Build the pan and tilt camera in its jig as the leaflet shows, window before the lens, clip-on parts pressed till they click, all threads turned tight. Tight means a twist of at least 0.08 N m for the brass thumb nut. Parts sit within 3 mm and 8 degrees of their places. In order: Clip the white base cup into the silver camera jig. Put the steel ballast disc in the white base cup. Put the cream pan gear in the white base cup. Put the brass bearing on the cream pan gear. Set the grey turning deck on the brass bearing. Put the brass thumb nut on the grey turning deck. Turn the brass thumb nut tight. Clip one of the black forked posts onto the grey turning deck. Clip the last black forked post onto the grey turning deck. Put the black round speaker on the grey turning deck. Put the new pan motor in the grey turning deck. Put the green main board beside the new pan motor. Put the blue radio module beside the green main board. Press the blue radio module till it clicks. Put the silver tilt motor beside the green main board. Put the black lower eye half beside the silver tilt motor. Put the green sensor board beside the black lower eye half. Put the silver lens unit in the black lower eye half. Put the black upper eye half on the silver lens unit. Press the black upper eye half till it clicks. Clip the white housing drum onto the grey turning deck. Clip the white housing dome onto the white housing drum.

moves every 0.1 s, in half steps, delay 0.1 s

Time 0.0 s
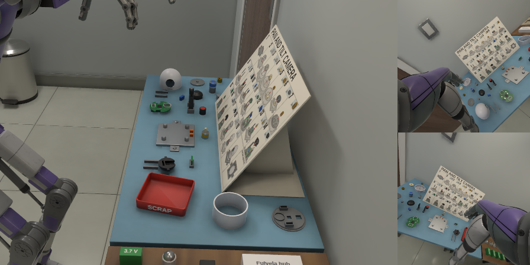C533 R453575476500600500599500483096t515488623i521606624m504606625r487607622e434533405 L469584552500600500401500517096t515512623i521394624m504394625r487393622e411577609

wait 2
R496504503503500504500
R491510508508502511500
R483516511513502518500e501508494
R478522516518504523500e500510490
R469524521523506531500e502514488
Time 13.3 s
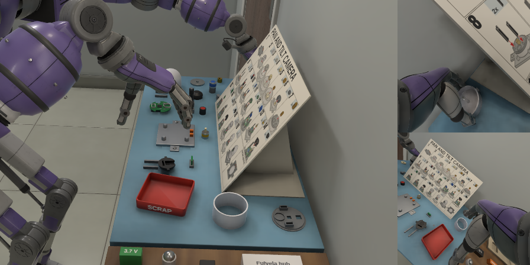C533 R484602416500600500598500518096t515488623i521606624m504606625r487607622e409590369 L556652546500600500407500538070t515497624i524412626m506412625r490460566e464582564

Lt500483500i499506500m500507499r500500499
Lt502465496i499514499m499516497r500500497
Lt503455491i498522498m499522495
Lt503457491r500500497
Lt503457490i498524497m500524495r500500497
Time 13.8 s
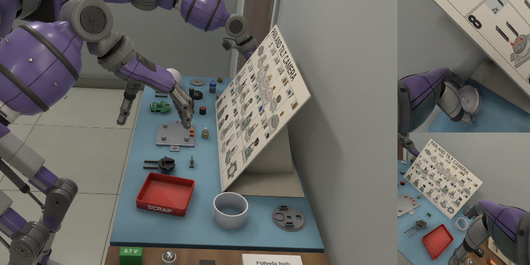C533 R484602416500600500598500518096t515488623i521606624m504606625r487607622e409590369 L556652546500600500407500538066t515493625i524413625m506413625r490460563e464582564

Lt503457490
Lr500500497
hold
Lr500499497
L500494500
L498482500
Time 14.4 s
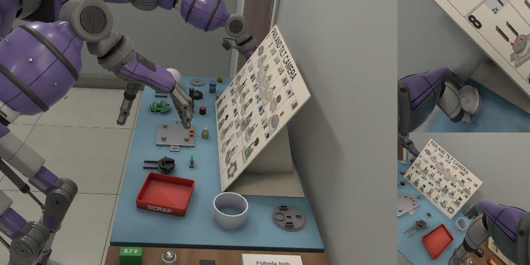C533 R484602416500600500598500518096t515488623i521606624m504606625r487607622e409590369 L556652546500600500407500538066t515494625i524413625m506413625r490460558e464582563

L492464500500496500500r500499499
L480450500500490500500
L456452498500480500500
L432462498500470502500r500499499
L420474498500464502500
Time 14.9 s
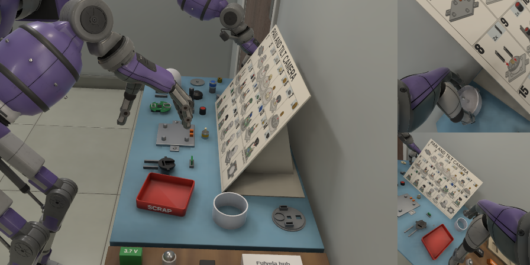C533 R484602416500600500598500518096t515488623i521606624m504606625r487607622e409590369 L551643546501600500405500531065t515494625i524413625m506413625r490458557e461570571

L416478498500462502500e464414526
L416480498498462502500e462442530
L416482498498460502500e460462536
L416484498500460502500
L418484496500460502500
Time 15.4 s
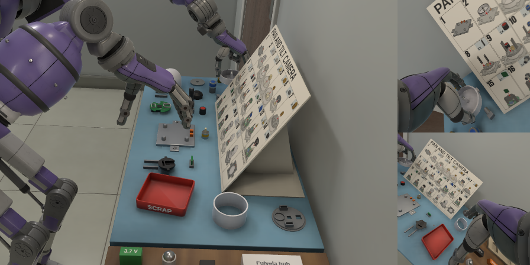C533 R484602416500600500598500518096t515488623i521606624m504606625r487607622e409590369 L528637545500600500400500495065t515494625i524413625m506413625r490457556e449549582

L428484486500462500500
L438484474502462500500
L456490452502460502500
L478496430500460502500e546490438
L488500416500460502500e556506428
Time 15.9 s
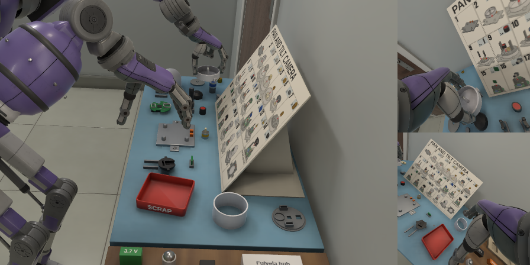C533 R483602416500600500598500518096t515488623i521606624m504606625r487607622e409590369 L513634540501600500406501465065t515494625i524413625m506413625r490457556e447546582

L490500416500462502500e556526430
L490500416500460502500e554534430
L488500418500462502500e548536430
L490500428500468502500e538540444
L492502448500478500500e528548462
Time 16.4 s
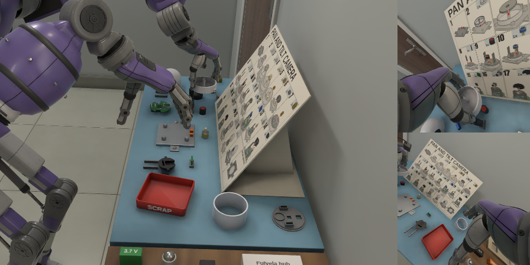C533 R484602416500600500598500518096t515488623i521606624m504606625r487607622e409591369 L509633517500600500427500432065t515494625i524413625m506413625r490457556e463554561

L494502462500484500500e520560484
L496502460500488500500e518598490
L496500468500486500500e514624490
L498502488500488500500e504590498
hold
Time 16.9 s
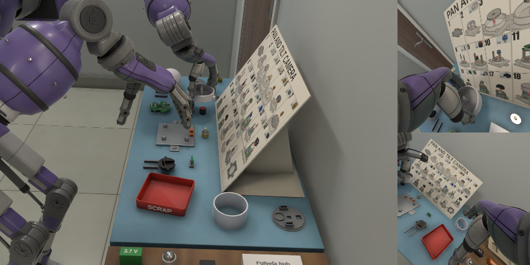C533 R484602416500600500598500518096t515488623i521606624m504606625r487607622e409590369 L508633507500600500436500423065t515494625i524413625m506413625r490457556e467572558

hold
hold
hold
hold
L500498504
L502496512
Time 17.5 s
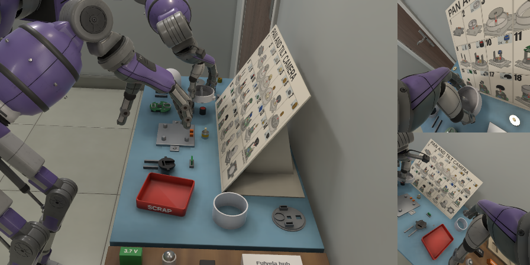C533 R484602416500600500598500518096t515488623i521606624m504606625r487607622e409590369 L508633508500600500438500421065t515494625i524413625m506413625r490457556e466577558

L506492524t502456490
L508486536
L510480548e486476536
L512476562e480468546
L512470576e472466556
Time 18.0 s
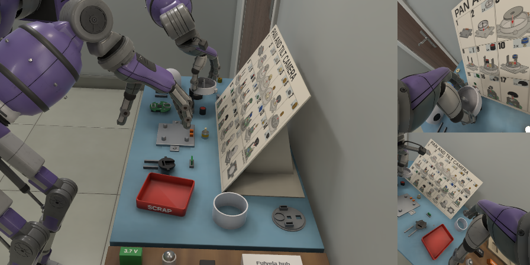C533 R484602416500600500598500518096t515488623i521606624m504606625r487607622e409590369 L510630518500600500438500421065t515494625i524413625m506413625r490457556e463572566

L508466588500498500500e464466564
L504462600500496500500e456466570
L498460614500494500500e444466574
Re500496500 L492456624500494500500e432468578
L482456632502492500500e422472580
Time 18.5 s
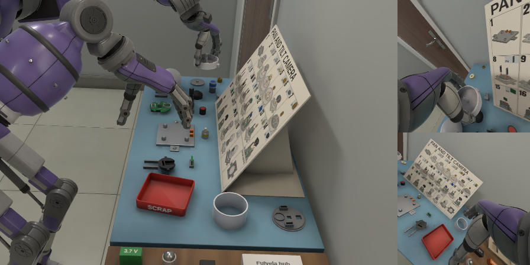C533 R484602416500600500598500518096t515488623i521606624m504606625r487607622e409591369 L511621541500600500441500419065t515494625i524413625m506413625r490457556e454565580

L468464634502492502500e412480578
L456466636500492500500e402492576
L448476624500492500500e400506568
L440486614e402524558
L438494600502496502500e404542550
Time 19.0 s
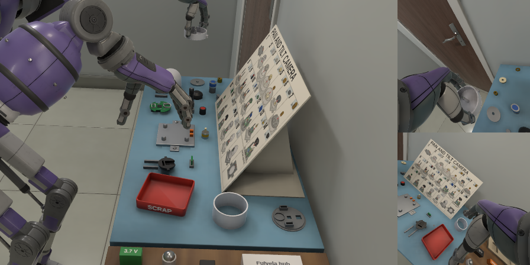C533 R484602416500600500598500518096t515488623i521606624m504606625r487607622e409590369 L501613575500600500446500416065t515494625i524413625m506413625r490457556e431562600

L438502586
L440510570502502500500
L442516558502506500500e424598516
L450520542500510500500e440614502
L462524524500516500500e460618486
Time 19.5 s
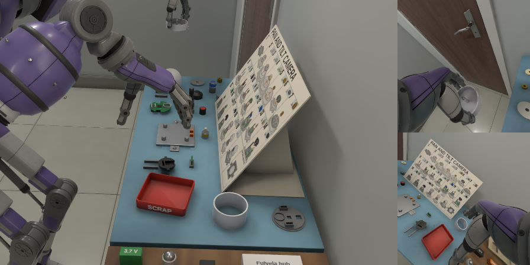C533 R484602416500600500598500518096t515488623i521606624m504606625r487607622e409590369 L485614594500600500444500417065t515494625i524413625m506413625r490457556e408579610

L470526510500520502500e470616476
L482528492500528502500e486616462
L504532456500550500500e498594460
L534526412502568500500e510526488
L548510394502566500500e528478508
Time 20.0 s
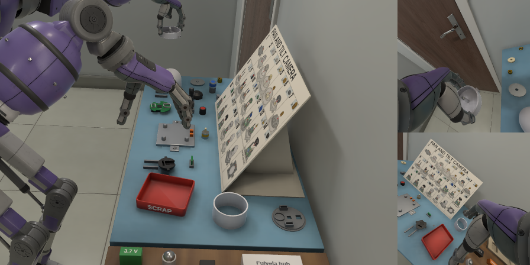C533 R484602416500600500598500518096t515488623i521606624m504606625r487607622e409590369 L483622588500600500418500443065t515494625i524413625m506413625r490457556e402609602

L542496410500550500500e540474506
L530488434498534500500e542494494
L522488450498524500500e536504490
L520488458498518500500e532506490
L516488464498516500500e528506490
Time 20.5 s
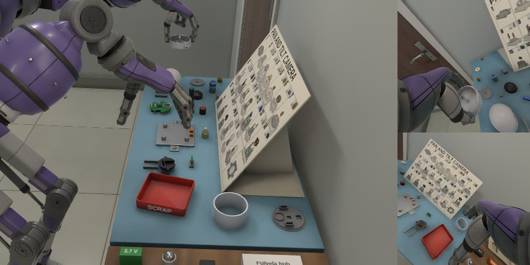C533 R484602416500600500598500518096t515488623i521606624m504606625r487607622e409590369 L490621571500600501405500470065t515494625i524413625m506413625r490457556e410606602

L514488470500514500500e526506490
L512490474500512498500e522504490
L510492478498508498500e518506490
L506494484498506500500e512504494
L504496490498506500500e508500496
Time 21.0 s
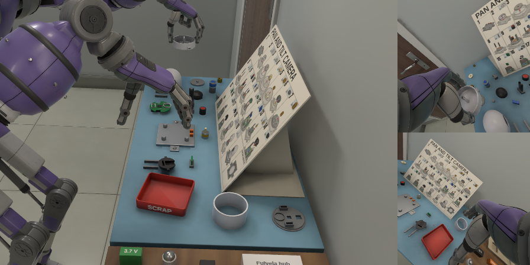C533 R484602416500600500598500518096t515488623i521606624m504606625r487607622e409590369 L494618564500600500402500480065t515494625i524413625m506413625r490457556e417607600

L502496494e504500498
hold
hold
L500502490500494500500
L500506476500490500500
